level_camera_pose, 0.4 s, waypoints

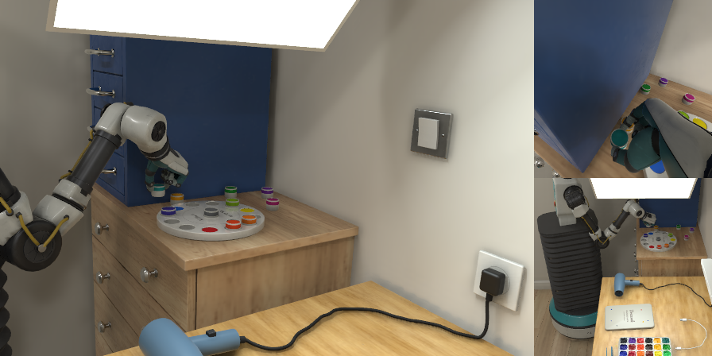R -244 321 1208, -34 87 34, 71 0 71, 14, tips 15 26 124, 15 67 125, 7 44 68, -10 40 60, -21 40 55. Base. Camera 377, 1 23 97, 100 -5 0
R439580552466587534571500571014t500500500i500500500m500500500r500500500l500500500 B500500500

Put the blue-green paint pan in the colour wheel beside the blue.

R459581548466587535571500571000t501514496i502486497m500500496r500501496l500501498
